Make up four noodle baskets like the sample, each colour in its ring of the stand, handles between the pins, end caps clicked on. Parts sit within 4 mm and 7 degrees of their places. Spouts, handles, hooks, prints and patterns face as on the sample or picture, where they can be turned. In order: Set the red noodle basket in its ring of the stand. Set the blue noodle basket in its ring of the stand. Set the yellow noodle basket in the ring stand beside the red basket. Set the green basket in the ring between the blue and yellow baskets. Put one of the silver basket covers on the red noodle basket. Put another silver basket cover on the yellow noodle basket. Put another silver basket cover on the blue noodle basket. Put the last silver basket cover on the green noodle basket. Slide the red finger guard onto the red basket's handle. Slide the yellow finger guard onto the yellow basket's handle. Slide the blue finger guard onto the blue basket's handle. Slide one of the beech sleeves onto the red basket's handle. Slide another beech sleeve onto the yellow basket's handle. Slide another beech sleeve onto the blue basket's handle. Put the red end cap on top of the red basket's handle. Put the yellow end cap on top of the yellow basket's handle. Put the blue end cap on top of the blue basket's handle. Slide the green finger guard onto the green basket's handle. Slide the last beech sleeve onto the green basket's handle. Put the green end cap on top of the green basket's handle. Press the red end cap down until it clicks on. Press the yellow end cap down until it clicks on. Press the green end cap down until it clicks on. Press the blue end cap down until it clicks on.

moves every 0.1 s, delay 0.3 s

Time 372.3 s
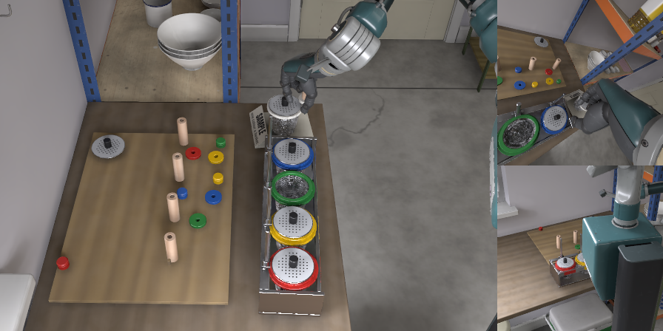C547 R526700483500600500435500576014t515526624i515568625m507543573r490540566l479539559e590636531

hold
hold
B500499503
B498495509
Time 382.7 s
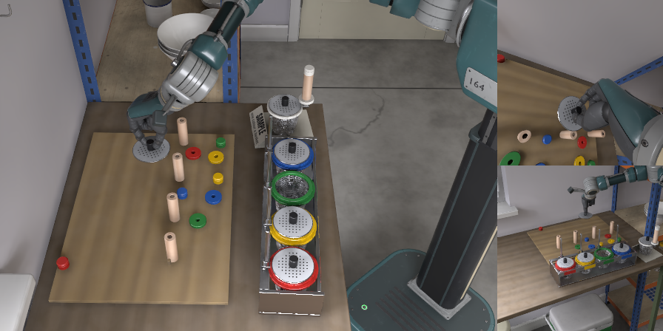C547 R454718471499600501409499541004t515533624i516560625m507545563r490542556l478542551e516647532

R552481478500506499500
R553481479501506499500
R553481481501507499500e498490482
R554481483500507499500e499488481
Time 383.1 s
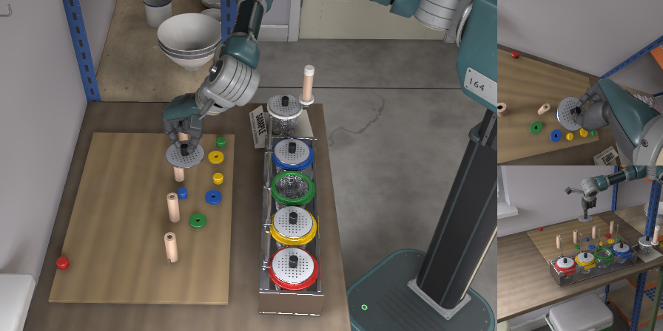C547 R474710461499600500412499548004t515533624i516560625m507545563r490543556l478542551e516642527

R555481485500507499500e500486480
R556480487500507499500e503477478
R556479490500508499500e507465475
R555478494500509499500e512458475
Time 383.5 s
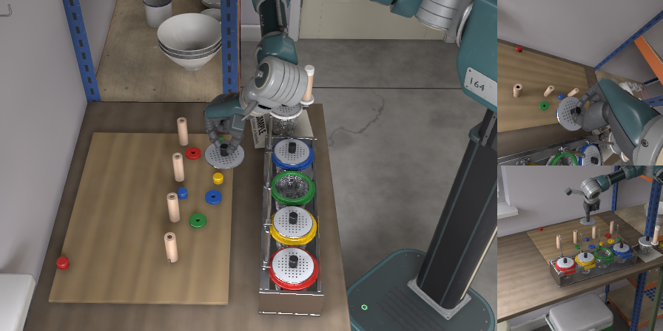C547 R494702454499600500417499556004t515533624i516560625m507545563r490543556l478542551e516638520

R552478499501509499500e514461479
R548479504501510498500e516463485
R538487509500510498500e515469491
R526499512500509499500e509481497
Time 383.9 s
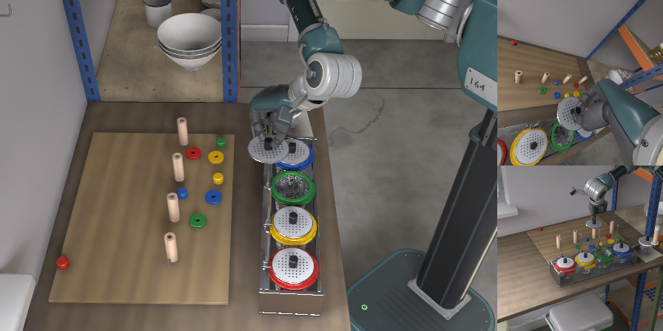C547 R515694451498600500424499565004t515533624i516560625m507545563r490543556l478542551e520623511

R515518513500507499500e500499498
R507537511500505499500e493514495
R503550508500503498500e488526491
R502555505500502499500e486534487
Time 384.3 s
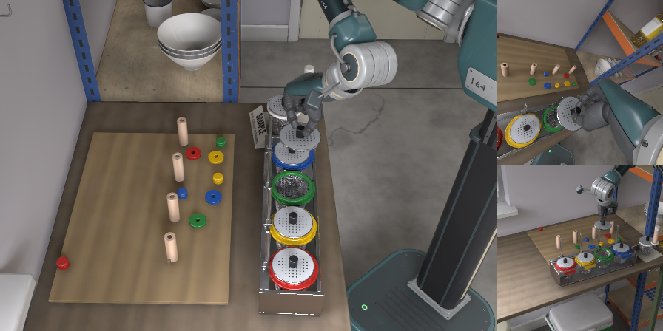C547 R527693455499600500433499574004t515533624i516560625m507545563r490543556l478542551e523615509

R502553503e487534487
R502548502500501500500
R502538500e491529491
R502525499e491531499
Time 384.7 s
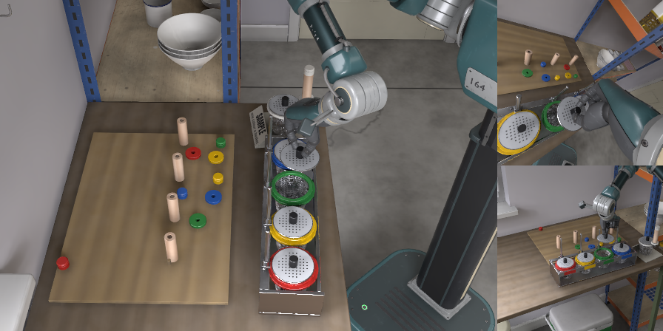C547 R527712458500600500435500576004t515533624i516560625m507545563r490543556l478542551e520623506

R501513500e492527508
hold
hold
hold
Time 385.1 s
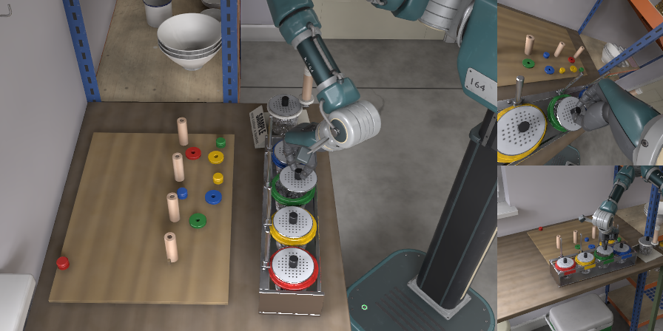C547 R527726458500600500436500577004t515533624i516560625m507545563r490543556l478542551e515638502

hold
hold
hold
hold
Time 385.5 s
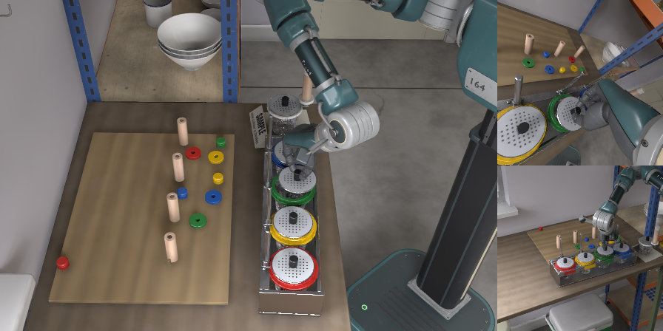C547 R527726458500600500436500577004t515533624i516560625m507545563r490543556l478542551e515639503

hold
R501500500
hold
hold
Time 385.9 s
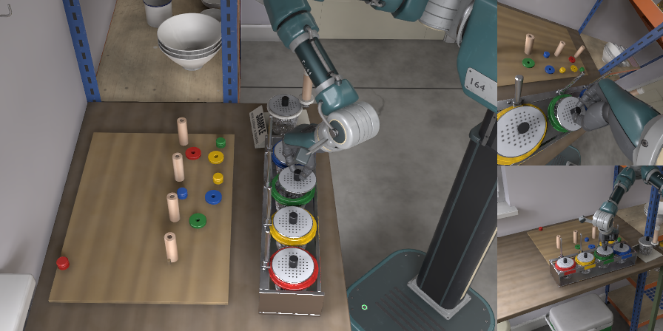C547 R527726458500600500436500577004t515533624i516560625m507545563r490543556l478542551e515639503

R501500500
hold
hold
R498505501501499502500
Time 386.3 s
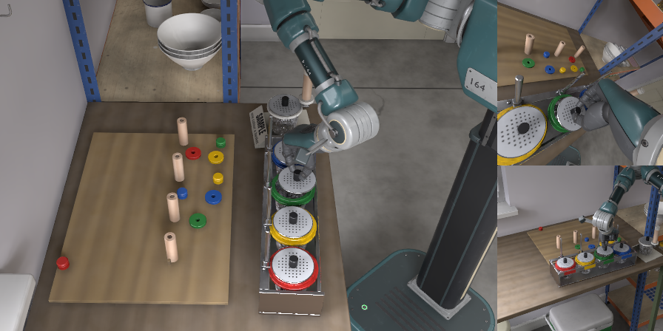C547 R527726458500600500436500577004t515533624i516560625m507545563r490543556l478542551e515639503

R494511502503499504500
R495514501
R498511500e498511499
hold
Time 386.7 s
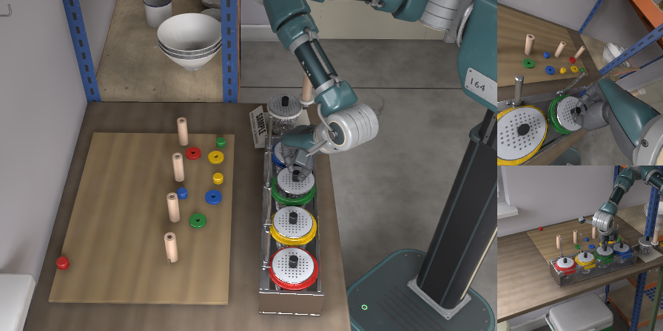C547 R525729459498600502435497576004t515533624i516560625m507545563r490543556l478542551e515640502

hold
hold
hold
R502503501t501506498i501495499
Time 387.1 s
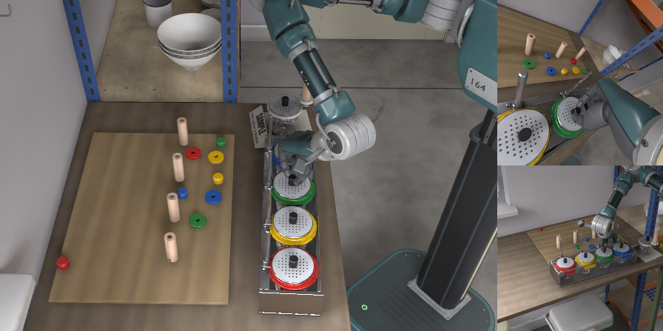C547 R524731459497600503435496576004t515533624i516559625m507545563r490543556l478542551e514642501

R502504501t501500500i500499500
Rt500499500i500501500
R501504500t500498500i500502500
Rt500498500i500502500
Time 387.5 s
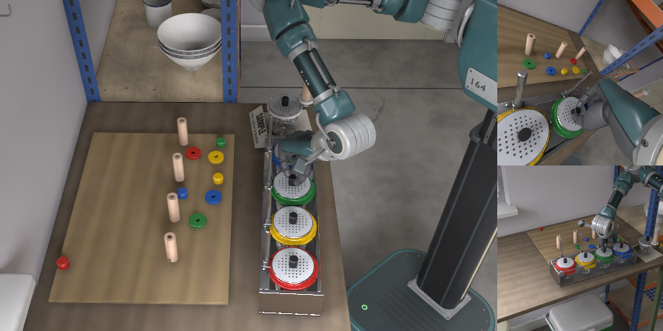C547 R524731459497600503435496576005t515532624i516560625m507545563r490543556l478542551e514643501

R502498500t500498500i500503500
R502487500t500496500i500503500
R501475501t500497500
R495466505499499500500i499503500m500499505r500498504l501498503
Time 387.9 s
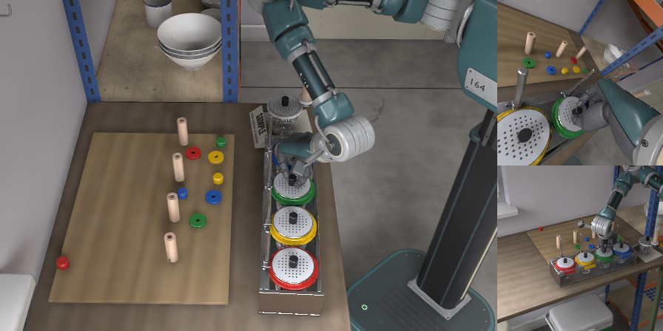C547 R524732459497600503435496576009t515529624i516562625m507545563r490543556l478542551e514643501

R489462509499499499500t500499500m500498507r500499503l500499503
R484462513499500498500i499502500m499499509r500498506l500499504
R483465513499501498500i500501500m499498504r500499504
R487475510499500498500m500500502r500500504l501498504
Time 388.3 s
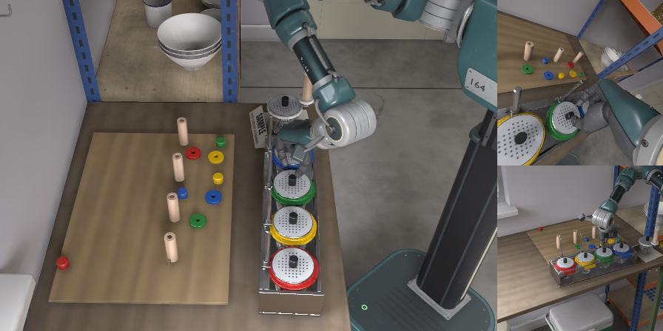C547 R523722460497600502435497576013t515526624i515566625m507544565r490542558l478541553e515639505

R493485506499500499500i500501500m500501502r500500502
R498493502m500502503r500500502l501499503
Rm500501502r500500502
Rr500500502
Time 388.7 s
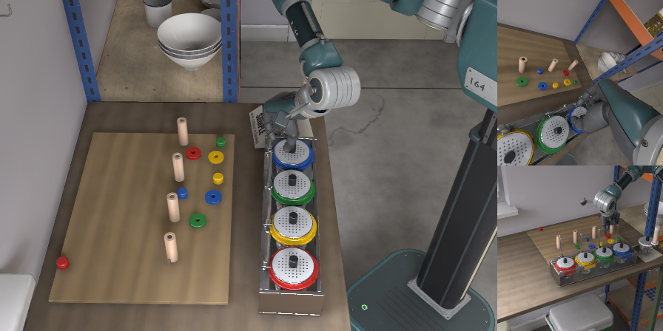C547 R516710465500600500435500576014t515526624i515568625m507542572r490541563l478539558e517633520

Rm500500501r500499501l500500501
hold
Rt500499501i500501501
Rt500491502i499511502
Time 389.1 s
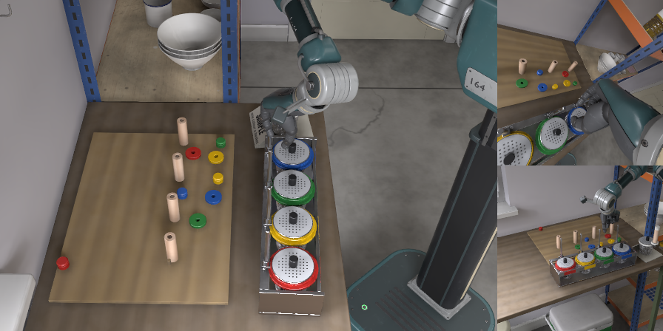C547 R516709465500600500435500576015t515526624i515568625m507543574r490541566l479539559e517633520

Rt500478502i499524502
Rt500469499i500528499
Rt500472497i501524496
hold
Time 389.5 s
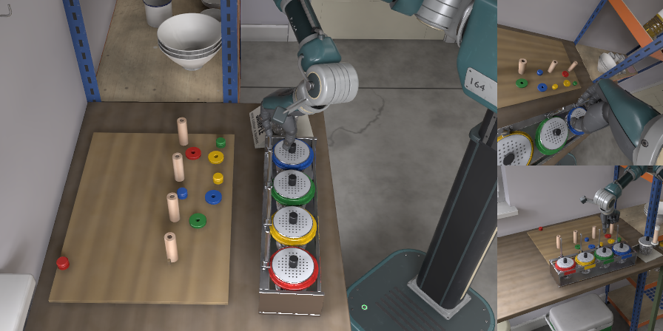C547 R516709465500600500435500576031t515516626i514581628m507543574r490540566l479539560e517633520

hold
hold
hold
hold
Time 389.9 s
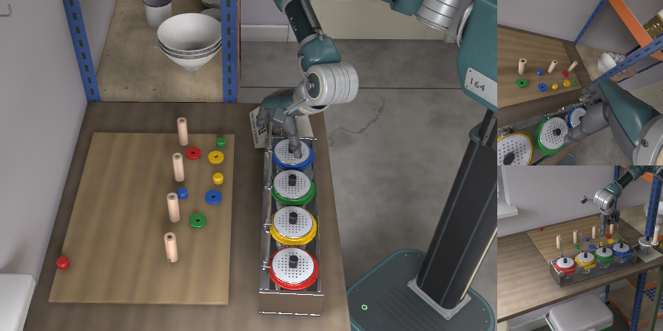C547 R516709465500600500435500576069t515489623i515603625m506543574r490540566l479539560e517633520

hold
R496491504500503501500t500508501i500496501
R489483509499506502500t500514501i500491501
R477483516498511503500t500514499i500488500e505497524
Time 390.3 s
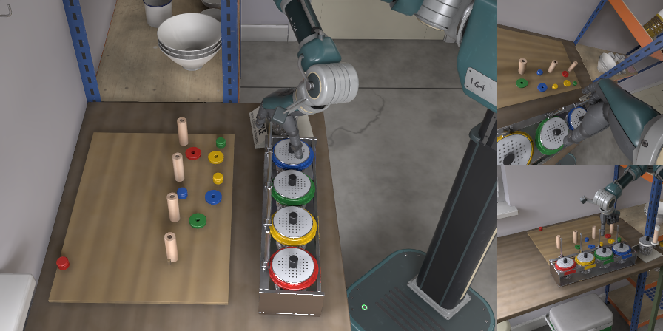C547 R516709465500600500435500576070t515488623i515604624m506543574r490540566l479539560e517633520

R469490521497515504500t500512494i500494499e505501526
R462502523497518505500t501512487i500497497e503508522
R460513522497519505500t501511485i500494490e501513517
R459523523498520505500t500504491i501489482e499516510
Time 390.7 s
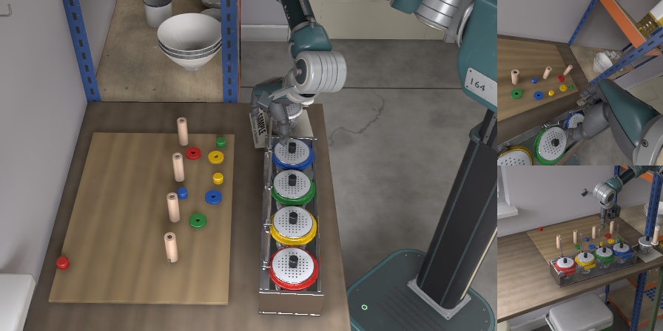C547 R509704470497600498443500582049t515503623i515590627m506543574r490540566l479539560e518632526

R460528523498520506500t499501497i500493491e498517506
R462533525498519506500t500505497i500500503m500500499r500500499l500500499e498516505
R465536525498518506500t500502498i500499496m499500500r500500501l501500500e497519502
R469539526499517506500t500500501i500497496r500501500e497525504
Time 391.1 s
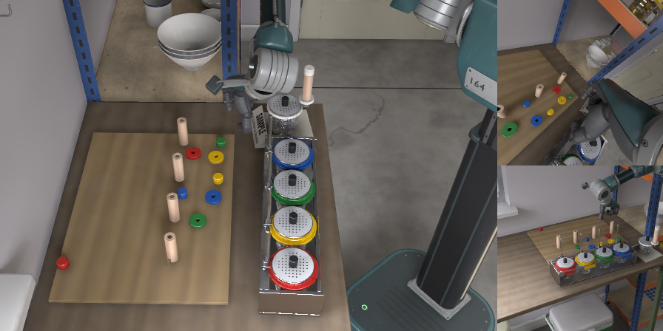C547 R492710479490599496467500595032t516514609i516579612m506543574r490540566l479539560e519636533

R473543526500516506500t500499500i499502498r500500501e496530501
R478547526500514505500i500502500e497532501
R483548524500512504500t501504498i501498499m501500499r500500499l500500499e497530498
R489546519500509503500t501506498i501493497m501500497r500500497l500500498
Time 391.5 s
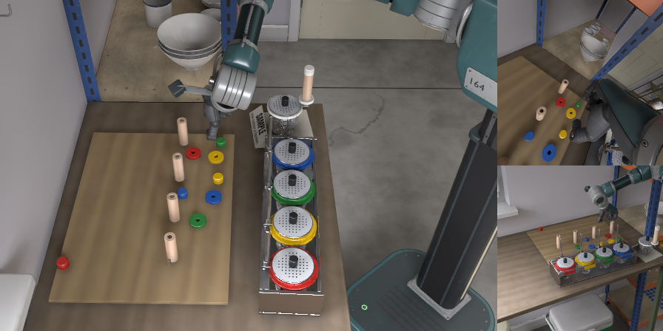C547 R476727491481598499494500600030t515516608i515579611m506543574r490540566l479539560e517647534

R493541514500506503500t500499500i500499497m501500500r499500500l499500500
R497530508500503502500m500500501r500500501l500500501e500519497
R500517504
R502506501
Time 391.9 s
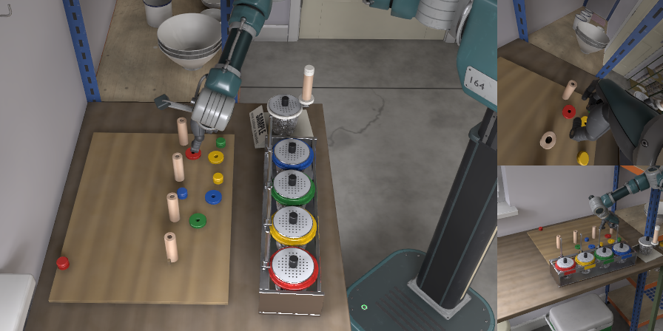C547 R471744499477597502507500600024t516520606i516575609m506543572r490540564l479539558e516655533

hold
hold
hold
hold
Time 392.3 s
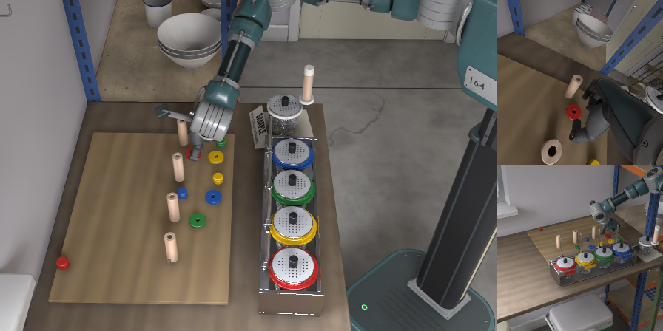C547 R470751501476597503509500600029t516516607i516578608m506543574r490540566l479539560e516660532

R498509499499501501500
R496518499
R497520500500501501500
R499514500
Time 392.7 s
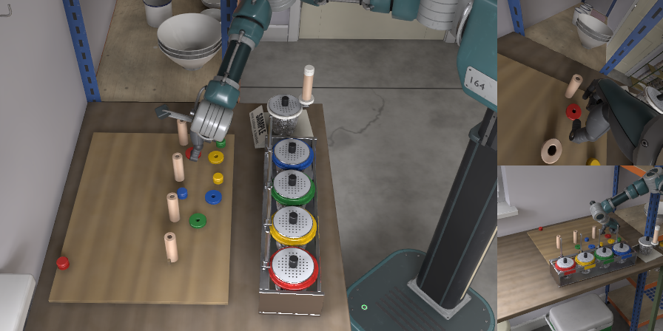C547 R469752501476597502509500600029t516516607i516578608m506543574r490540566l479539560e516661532

R501507500
R502502500
hold
hold
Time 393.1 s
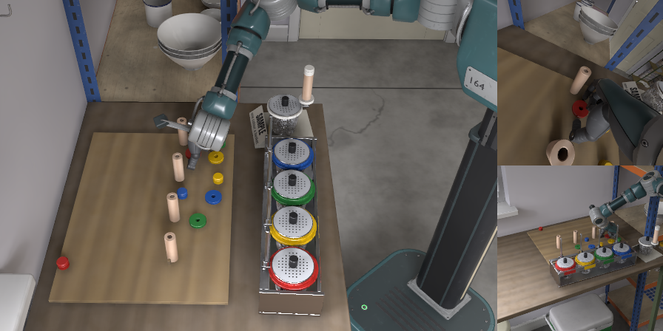C547 R468758501475597502510500599029t516516607i516578608m506543574r490540566l479539560e516664529

Rt499499500
hold
hold
Rt501507500i501494500
